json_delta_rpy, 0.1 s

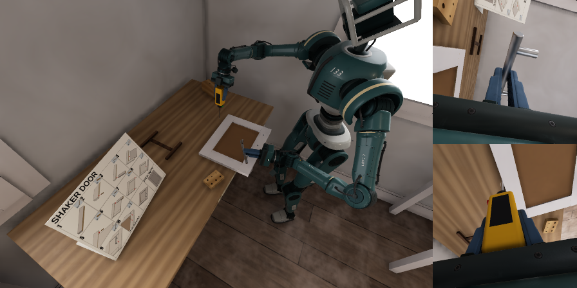R 542 -168 1053, 14 17 -98, -77 64 1, 42. L 448 149 961, 96 -28 0, 0 0 100, 11. Base. Camera 661 742 1719, -8 -65 -75, -100 9 2

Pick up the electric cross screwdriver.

{"right": {"position": {"x": -5.0, "y": 27.7, "z": 0.0}, "rotation": {"roll": 0.1, "pitch": 0.2, "yaw": 7.0}, "grip": 0.29}, "left": {"grip": 0.00}}
